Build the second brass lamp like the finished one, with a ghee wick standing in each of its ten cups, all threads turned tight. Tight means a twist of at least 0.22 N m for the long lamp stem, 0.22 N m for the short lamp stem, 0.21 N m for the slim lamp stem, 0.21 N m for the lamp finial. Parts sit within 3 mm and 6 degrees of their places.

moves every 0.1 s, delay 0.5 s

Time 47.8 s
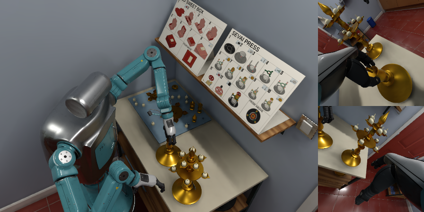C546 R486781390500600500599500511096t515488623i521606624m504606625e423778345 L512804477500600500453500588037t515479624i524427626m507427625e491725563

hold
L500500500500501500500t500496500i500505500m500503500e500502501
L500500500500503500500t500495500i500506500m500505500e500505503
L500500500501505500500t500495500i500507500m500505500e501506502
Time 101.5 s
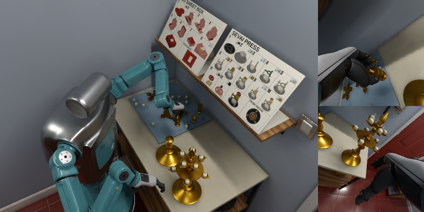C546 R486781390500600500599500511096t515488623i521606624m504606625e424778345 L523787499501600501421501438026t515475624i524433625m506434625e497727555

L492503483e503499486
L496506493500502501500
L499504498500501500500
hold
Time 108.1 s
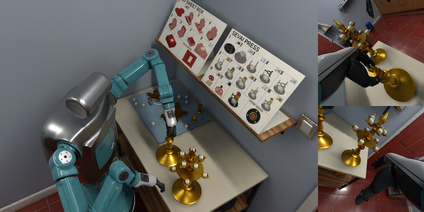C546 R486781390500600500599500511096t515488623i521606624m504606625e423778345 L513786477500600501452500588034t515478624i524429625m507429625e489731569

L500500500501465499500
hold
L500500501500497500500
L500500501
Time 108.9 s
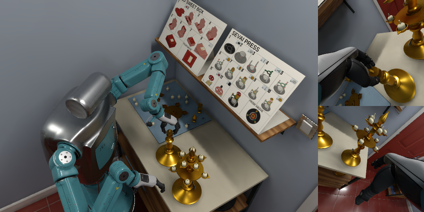C546 R486780390500600500599500511096t515488623i521606624m504606625e424778345 L513786476501600500400501498034t515478624i524429625m507429625e498722547

L500500500500506500500t500498499i500501499m500501499
L500501500500515500500t501493499i499503499m500502499e495503513
L499501500500531500500t501488497i499506498m500504498
L499500500500545500500t500490498i499504499
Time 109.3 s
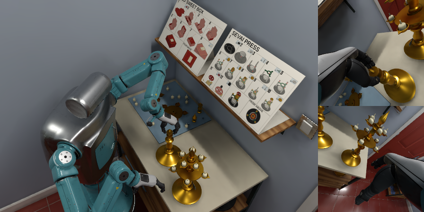C546 R486780390500600500599500511096t515488623i521606624m504606625e423778345 L513785476500600500400500498031t515476624i524431626m506431625e498722547

L500500500500550500500t500492498m500504499e483520543
L500500500500550500500t500491498i499505499
L500500500500548500500t500490498i499506499m500505499
L500500500499546500500t500489497m500506498
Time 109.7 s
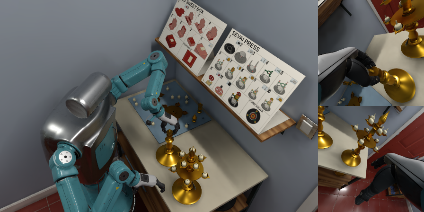C546 R486780389500600500599500511096t515488623i521606624m504606625e423778345 L513786476500600500401500515029t515475624i524432625m506432625e496724555

L500500500499545500500
L500500500500544500500
L500500500500546499500
L500500500500550499500
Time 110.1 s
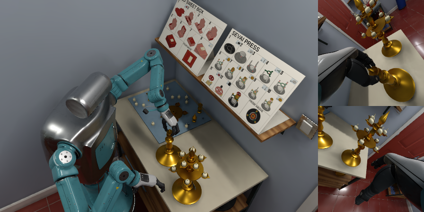C546 R486781390500600500599500511096t515488623i521606624m504606625e423778345 L513786477500600501435499576028t515474624i523432625m506432625e490732569

L500500500500551500500
L500500500500552500500
L500500500500552500500
L500500499500551500500e519502457
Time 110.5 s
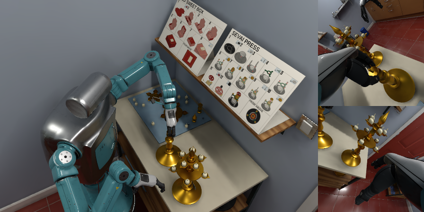C546 R486780390500600500599500511096t515488623i521606624m504606625e424778345 L513786477500600500495500600028t515474624i523432625m506432625e492738568

L499500499500551500500
L499500500501551499500e512496456
L499500500501551499500e509493456
L500500500501551499500t499488497e505492460
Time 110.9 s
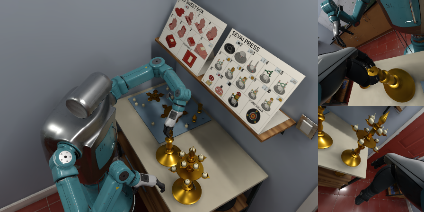C546 R486780390500600500599500511096t515488623i521606624m504606625e424778345 L513786477500600500564500577028t515474624i523432625m506432625e501742554

L500500500500536499500
L500500500501516499500
hold
hold
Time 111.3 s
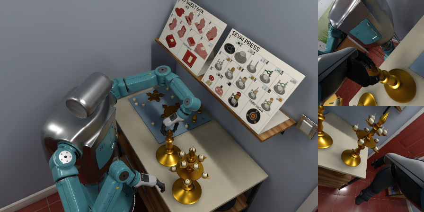C546 R486780390500600500599500511096t515488623i521606624m504606625e424778345 L513786477499600499599501512028t516475624i523433625m506433625e507741536

L499500500500497499500t499489498i500505499m500504499
L499500500500491499500t499495499i500502499m500502499e499496507
L500500500500475499500t501500500i500499500m500499500
L500500500500459500500t501501500
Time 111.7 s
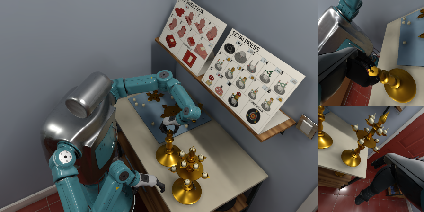C546 R486781390500600500599500511096t515488623i521606624m504606625e423778346 L513786477499600500596501470028t515475624i523433625m506433625e507741528

L500500500499450500500t501501500i499498500m500498500e492500541
L500500501500448500500t501501500
L500499501500448500500i500499500e485497545
L500500500499449500500
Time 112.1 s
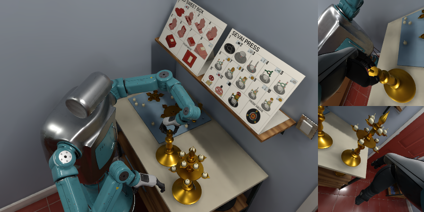C546 R486781390500600500599500511096t515488623i521606624m504606625e424778345 L513786477500600500598500480028t514476624i524433625m506432625e507740532

L500500500499449500500i500498500m500499500e479496543
L500500501499448500500
L500500501499449500500i500499500m500499500e477491532
L500500500499451500500
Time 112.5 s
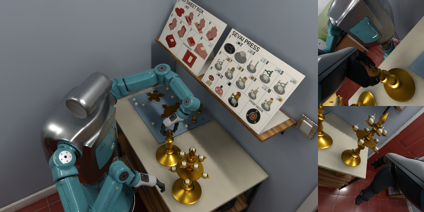C546 R486780390500600500599500511096t515488623i521606624m504606625e423778345 L513786477500600501587499550032t515478624i523430625m506430625e503739549

L500499500499454500500m500499500
L500500500500456500500t499500500
L500500499500456500500e494484501
L499500499500457500500
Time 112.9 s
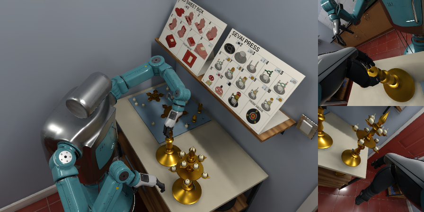C546 R486780390500600500599500511096t515488623i521606624m504606625e423778345 L513786477500600501529499596034t516478624i523429625m506429625e494737565

L500499500500456500500e507491487
L501499500500453500500
L500500499499450499500
L500500499500448499500e517477455
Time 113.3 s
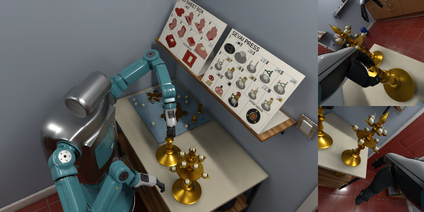C546 R486781390500600500599500511096t515488623i521606624m504606625e423778345 L513786477500600501463499593034t515478624i523429625m506428625e489731569

L500500499500453500500
L500500500500471500500
L500500500
L500500501501498500500
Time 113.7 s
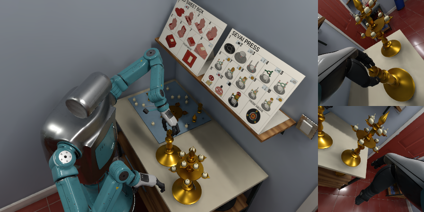C546 R486780390500600500599500511096t515488623i521606624m504606625e423778345 L513786477499600500413499550034t515478624i523429625m506428625e494726560

L500500500
hold
L500500500500501500500t500496500i500505500m500504500
L500500500500502500500
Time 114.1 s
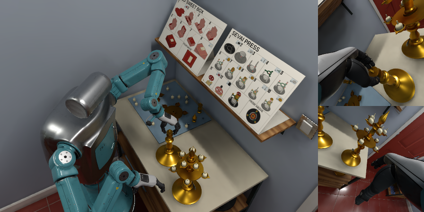C546 R486781389500600500599500511096t515488623i521606624m504606625e423778345 L513786476500600499400500498034t515478624i523429625m506428625e498721547

L500500500500504500500t500496500i500505500m500504500
L500500500500507500500t500501500i500499500
L500501500500520500500t500495499i500503499
L500501500500537501500t501490498i500505499m500503499e488513537
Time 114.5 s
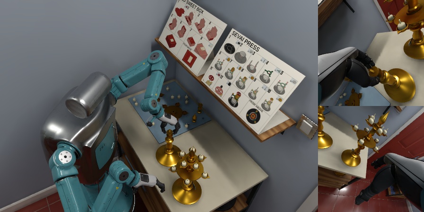C546 R486781390500600500599500511096t515488623i521606624m504606625e423778345 L513786476500600500400500498034t515478624i523429625m506428625e498721547

L500500501500547501500t501488498i500506499m500504499
L499500501499550500500t500491498i499504499m500503499
L500500500499549500500t499491498i499505499m500504499
L500500500499547500500t499490497i499506498m500505498
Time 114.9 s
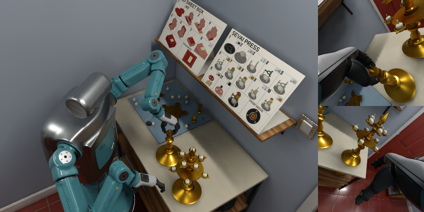C546 R486781389500600500599500511096t515488623i521606624m504606625e423778345 L513786476500600500400500507030t515477624i524431626m506432625e497723551

L500500500500545500500t500489497i499507498m500506498e496510510
L500500500500545500500e504514500
Re500499500 L500500500500545499500e511523494
L500500500500547500500
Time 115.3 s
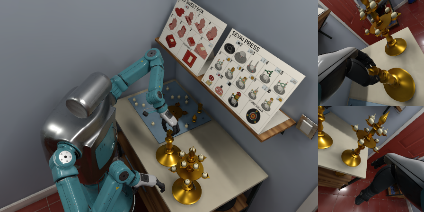C546 R486780390500600500599500511096t515488623i521606624m504606625e424778345 L513786477500600500427499568028t516474624i524432626m506432625e491731568

L500500500500550500500
L500500500500552500500
L500500500500552500500
L500500500500551500500e520501459
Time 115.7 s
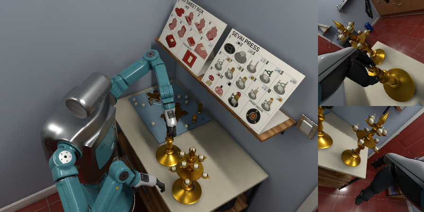C546 R486781390500600500599500511096t515488623i521606624m504606625e423778345 L513786477500600501484499599027t515474624i524432625m506432625e492739569

L499500500500551500500
L499500500500551499500e514496457
L500500500500551499500
L500500500501551499500e508496458
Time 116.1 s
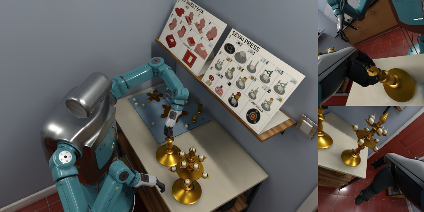C546 R486780390500600500599500511096t515488623i521606624m504606625e423778345 L513786477500600500554500584027t516474624i524432625m506432625e500744557

L499500500501548500500e504488462
L499500500501530500500
L500500500501511499500
L500500500t498487497m500504498
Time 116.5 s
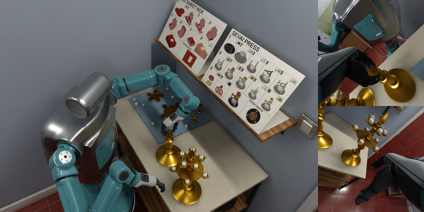C546 R486781390500600500599500511096t515488623i521606624m504606625e423778345 L513786477500600499597500525027t515475624i524433625m506432625e506743539

hold
Lt498492498i500503499m501502499
L500500500500498500500t499496500i500502500m500501500
L499500500500496500500t501500500i500501500m500501500
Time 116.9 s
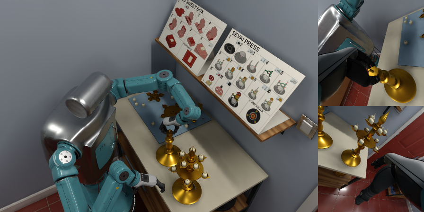C546 R486781389500600500599500511096t515488623i521606624m504606625e423778345 L513786476499600500596501471027t516475624i524433625m506433625e507740529

L499500500500484499500t501501500i500499500m499500500e499497511
L500500500500466499500t501501500i500498500m500499500
L501500501500454500500t500501500m500498500
L500499501499449501500e490498543
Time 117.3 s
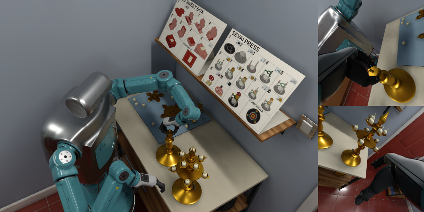C546 R486781390500600500599500511096t515488623i521606624m504606625e423778345 L513786476500600500596500471028t515475624i524432625m506432625e507740529

L500500500499448500500
L500500500500448500500t500499500i500499500m500499500
L500500501500449500500t500499500e481497543
L500500501499449500500t499500500i500499500m500499500
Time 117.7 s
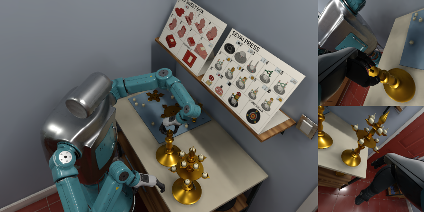C546 R486781389500600500599500511096t515488623i521606624m504606625e424778345 L513786476501600500600499505031t516477624i524431625m506431625e506740538

L500499500499449500500
L500499500499450500500t500501500i500499500e478489529
L500500500499452500500m500499500
L499499500499455500500
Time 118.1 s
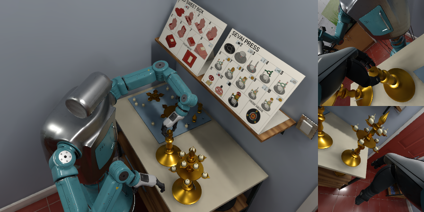C546 R486781390500600500599500511096t515488623i521606624m504606625e423778345 L513786476500600501570499572033t516478624i524430625m506430625e500739556

L499500500499457500500
L500500499500457500500
L500500499500457500500
L500499500500454500500e510490482
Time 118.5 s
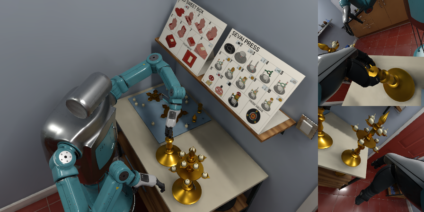C546 R486780390500600500599500511096t515488623i521606624m504606625e423778345 L513786477500600501503499600034t515478624i524429625m506429625e491735568

L501499500500451500500
L501500499500449499500
L500500499500449499500e516477450
L500500499500461499500
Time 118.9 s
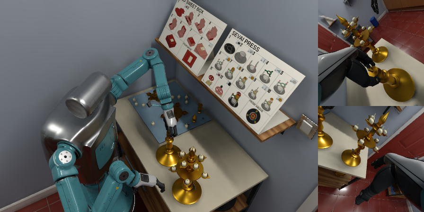C546 R486780390500600500599500511096t515488623i521606624m504606625e423778345 L513786477500600501443499582035t515478624i524429625m506428625e490729568

L500499500500481500500
hold
hold
hold
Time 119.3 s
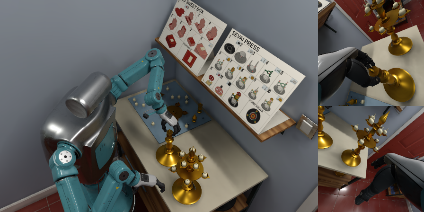C546 R486780390500600500599500511096t515488623i521606624m504606625e423778345 L513786477500600500403500525035t515478624i524429625m506428625e496723552

L500500500501501500500t500497500i500503500m501503500
L500501500500503500500t500495500i500505500m501505500
L500501500500506500500t500495500i500505500
L500500500500511500500t500501500i500502500m499500500
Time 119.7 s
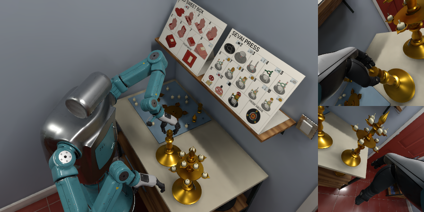C546 R486780390500600500599500511096t515488623i521606624m504606625e423778345 L513786477500600499400500499035t515478624i524429625m506428625e497721547

L500500500500526500500t500495499i499502499m499502499
L500501500500541500500t500490498i499504499m500504499e487517541
L500500501500549500500t500486497i499506499m500506498
L500500501500551500500i499506499
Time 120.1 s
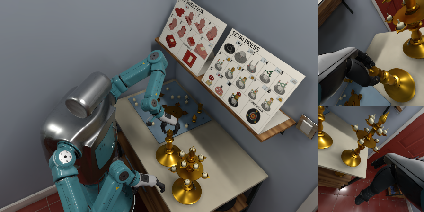C546 R486780390500600500599500511096t515488623i521606624m504606625e423778345 L513786476500600500400500502030t515476625i524432626m507431625e497721549

L500500501499548500500t499487497i499507498m500507498
L501500500499546500500e493514515
L501500500500545500500
L501500500500544500500e507519499
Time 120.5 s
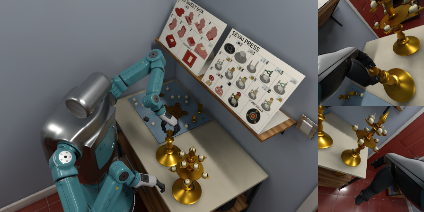C546 R486781390500600500599500511096t515488623i521606624m504606625e423778345 L513786476500600501411500545028t516475624i524432625m506432625e493727562

L501500500499545501500e513526491
L501500500500548501500
L501500500500550500500
L500500499500551500500e521507467
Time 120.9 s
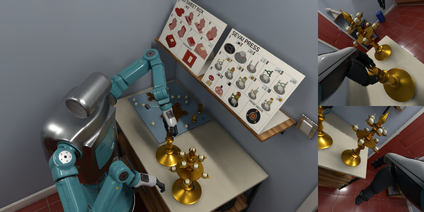C546 R486780390500600500599500511096t515488623i521606624m504606625e423778345 L513786477500600501460499592027t516474624i524433625m506432625e490734570

L500500499500552501500
L500500499500552501500e520503457
L500500499500551501500
L500500499501551500500e513494455
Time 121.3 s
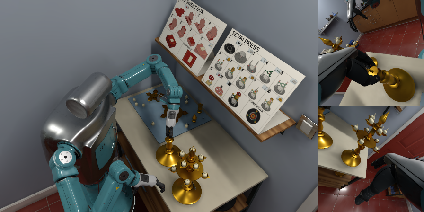C546 R486780390500600500599500511096t515488623i521606624m504606625e424778345 L513786477501600501527499596027t516474624i524432625m506432625e496742563

L499500499501551500500
L499500499501552500500t498488497e506492459
L499500499501542500500e503488467
L499499499501522500500
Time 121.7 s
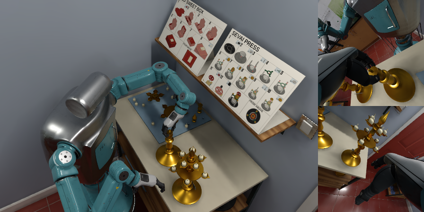C546 R486781390500600500599500511096t515488623i521606624m504606625e424778345 L513786477500600500585500552027t516474624i524433625m506432625e504744546

hold
hold
L499500499500501500500
hold
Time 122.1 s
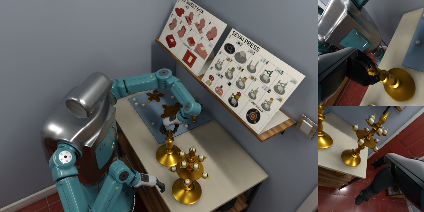C546 R486781390500600500599500511096t515488623i521606624m504606625e424778345 L513786477500600499598500482027t516474624i524433625m506432625e507740530

hold
L499500499501497500500t498489497i500505499m500505498
L499500500501492500500t499496499i500502499m500502499
L500500500500475500500t500501500i500499500m500499500e498499517
